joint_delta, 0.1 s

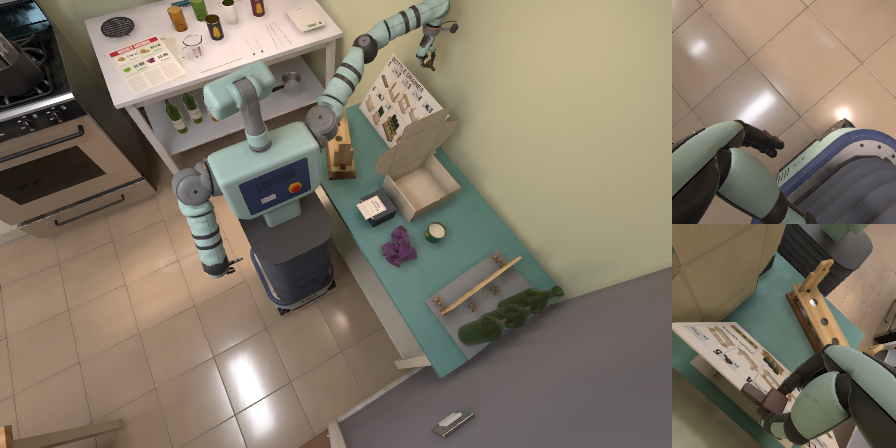R joints 109 74 88 44 14 143 -64, 163 -760 1184, -11 -52 -84, -2 85 -53, 10, tips 13 23 104, 13 54 105, 6 38 53. L joints -29 13 -4 63 64 -35 59, 33 267 469, 15 -77 -62, -1 -63 78, 81, tips 13 10 103, 18 -89 104, 3 -90 105. Torso joints 252. Base. Camera -628 134 2036, 36 -24 -90, -48 -88 4

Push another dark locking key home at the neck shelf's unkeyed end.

R447441541549553496544490t501508498i502492498m500500501 L500500500499500500500500t500500500i500500500m500500500
